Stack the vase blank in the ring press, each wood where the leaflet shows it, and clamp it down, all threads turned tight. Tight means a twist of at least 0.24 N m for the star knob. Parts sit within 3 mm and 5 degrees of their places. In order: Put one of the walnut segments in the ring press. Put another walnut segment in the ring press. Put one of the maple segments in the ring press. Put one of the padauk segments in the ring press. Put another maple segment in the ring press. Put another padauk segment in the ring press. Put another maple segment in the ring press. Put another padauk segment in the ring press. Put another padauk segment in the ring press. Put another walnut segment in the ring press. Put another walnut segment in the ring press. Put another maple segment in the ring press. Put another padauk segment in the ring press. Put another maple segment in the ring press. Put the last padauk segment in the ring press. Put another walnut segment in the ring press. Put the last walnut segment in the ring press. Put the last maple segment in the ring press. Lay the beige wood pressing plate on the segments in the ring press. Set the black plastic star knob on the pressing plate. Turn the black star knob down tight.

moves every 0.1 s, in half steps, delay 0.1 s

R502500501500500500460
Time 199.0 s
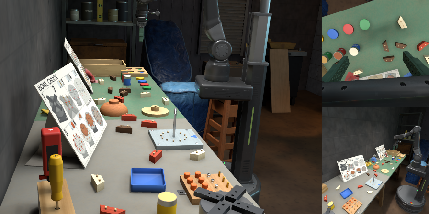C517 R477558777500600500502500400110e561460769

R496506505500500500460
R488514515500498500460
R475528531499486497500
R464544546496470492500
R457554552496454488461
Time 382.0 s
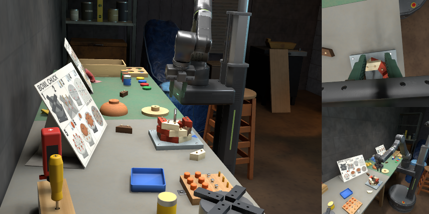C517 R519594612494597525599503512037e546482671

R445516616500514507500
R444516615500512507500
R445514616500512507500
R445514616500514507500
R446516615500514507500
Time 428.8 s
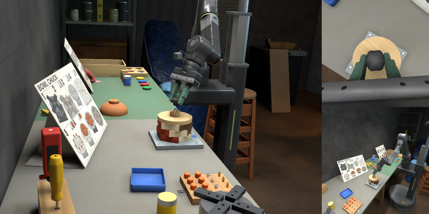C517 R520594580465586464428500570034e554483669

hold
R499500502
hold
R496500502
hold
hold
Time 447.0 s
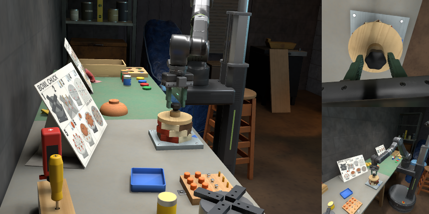C517 R520598581500600500583500556049e546494658

R501498503500396500500
R499498502499396502500
R499498502499396502500
R501498503500396500500
R501498503500394500500
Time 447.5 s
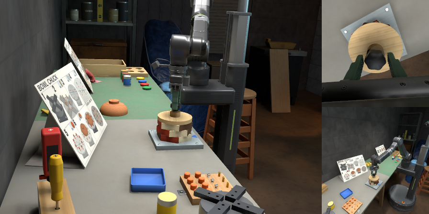C517 R520598581500600500487500599049e546494659

R502498501500394500500
R502498501500420500500
R499500502500464500500
R499498502500492500500
hold
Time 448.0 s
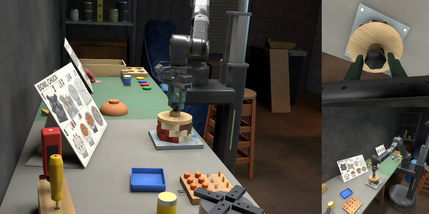C517 R520598581500600500435500576049e546494658

R501498503500500500460
R501500503500500500460
R501500503498500499460
R501498503498500499460
hold
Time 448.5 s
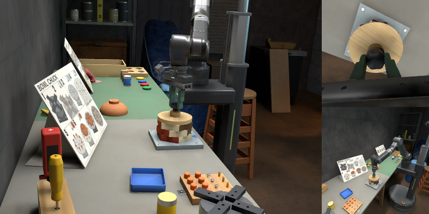C517 R520598581500600500435500576034e546494658

hold
R499498502500524500500
R499498502500568500500
R499498502500596500500
R499498502500604500500
R499498502500604500500
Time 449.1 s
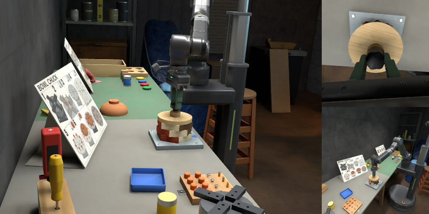C517 R520598581500600500483500599034e546494658

R499498502500604500500
R499498502500604500500
R499498502500606500500
R499498502500606500500
R499498502500604500500
